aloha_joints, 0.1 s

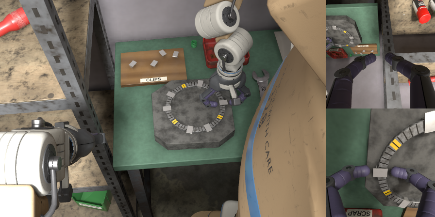R joints 57 60 -106 133 -63 -43 136, 166 -321 35, 2 0 -100, 95 31 2, 31, tips 0 -24 130, 0 23 131. L joints 92 14 -83 93 -63 -1 5, 420 -32 290, 15 -54 -83, 97 26 0, 14, tips 0 15 146, 0 -15 147. Torso joints 643. Base. Camera 168 264 896, 15 -53 -83, -98 -19 -6
[1.606, 0.242, -1.451, 1.631, -1.105, -0.016, 0.087, 0.11, 0.000, 0.015, 0.146, 0.000, -0.015, 0.147, 0.993, 1.050, -1.855, 2.314, -1.102, -0.755, 2.373, 0.25, 0.000, -0.024, 0.130, 0.000, 0.023, 0.131, 0.643, 0.000, 0.000, 0.000]

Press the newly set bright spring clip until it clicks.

[1.606, 0.242, -1.451, 1.631, -1.105, -0.016, 0.087, 0.11, 0.000, 0.015, 0.146, 0.000, -0.015, 0.147, 1.004, 1.046, -1.854, 2.329, -1.123, -0.752, 2.400, 0.25, 0.000, -0.025, 0.130, 0.000, 0.024, 0.130, 0.643, 0.000, 0.000, 0.000]
